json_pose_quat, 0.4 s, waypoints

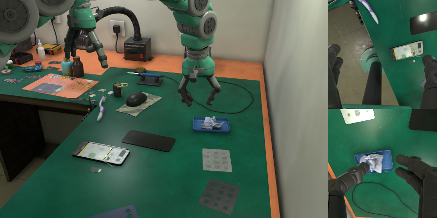R 786 -364 132, 13 -2 -99, -39 92 -7, 42, tips 0 -30 145, 12 29 146, -12 29 147. L 627 -60 247, 0 0 -100, 0 -100 0, 126, tips 0 75 145, 12 -74 147, -12 -74 147. Camera 66 -757 552, 71 52 -49, 59 -81 0
{"right": {"position": [0.786, -0.364, 0.132], "rotation": [0.060, -0.203, 0.977, -0.024], "gripper": 0.042, "thumb": [0.000, -0.030, 0.145], "index": [0.012, 0.029, 0.146], "middle": [-0.012, 0.029, 0.147]}, "left": {"position": [0.627, -0.060, 0.247], "rotation": [0.000, -1.000, 0.000, 0.000], "gripper": 0.126, "thumb": [0.000, 0.075, 0.145], "index": [0.012, -0.074, 0.147], "middle": [-0.012, -0.074, 0.147]}}

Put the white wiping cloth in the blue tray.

{"done": true}
